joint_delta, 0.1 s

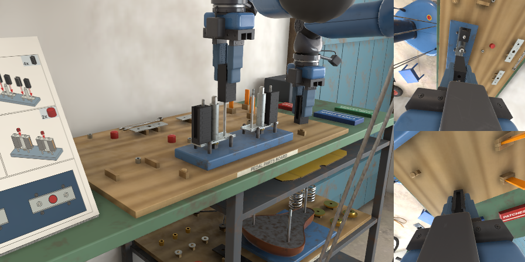R joints 10 2 82 0 -84 -86, 438 -281 47, 0 0 -100, 97 -25 0, 27. L joints -27 4 103 0 -107 117, 415 41 179, 0 0 -100, 100 0 0, 27. Torso joints 817. Base. Camera -136 627 311, 70 -64 -30, -67 -74 1

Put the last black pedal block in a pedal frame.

R500500499500500500491 L500494461500544500491 B500500500
